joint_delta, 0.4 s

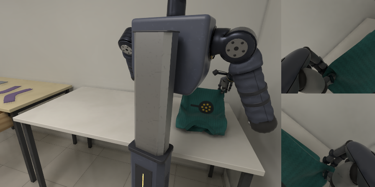R joints 10 25 -14 122 25 -74 9, 514 -177 208, 20 7 -98, 92 32 21, 2, tips 13 42 122, 26 57 126, 4 61 127, -13 52 122, -28 53 110. L joints 43 22 -74 123 0 -103 77, 456 29 208, 21 2 -98, -98 -6 -21, 0, tips 21 -46 121, 15 -62 126, 3 -57 125, -13 -52 122, -27 -55 109. Torso joints 817. Base. Camera -588 -246 539, 80 50 -34, 54 -84 1

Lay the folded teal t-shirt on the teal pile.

R523488484459495503494498t506532483i493480490m501484493r500499499l500500500 L497510512471518537493500t499475485i504524491m501510495r500500500l500500500 B500500500
